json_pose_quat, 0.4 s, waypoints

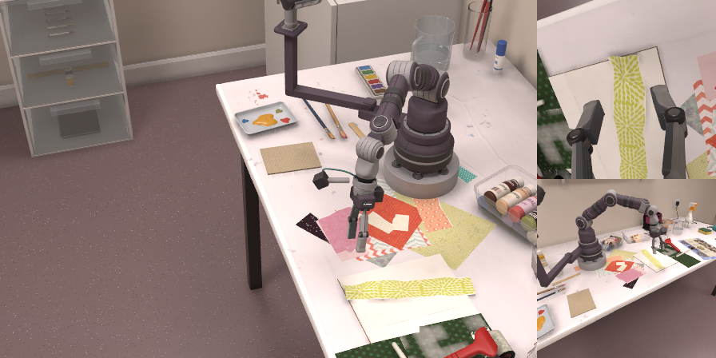R 387 15 126, 25 2 -97, -69 -69 -19, 42. Camera 1554 518 1302, -67 -40 -63, -50 87 -2
{"arm": {"position": [0.387, 0.015, 0.126], "rotation": [0.056, -0.913, 0.387, -0.113], "gripper": 0.042}}

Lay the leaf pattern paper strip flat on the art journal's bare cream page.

{"arm": {"position": [0.378, 0.014, 0.140], "rotation": [0.055, -0.913, 0.388, -0.111], "gripper": 0.092}}
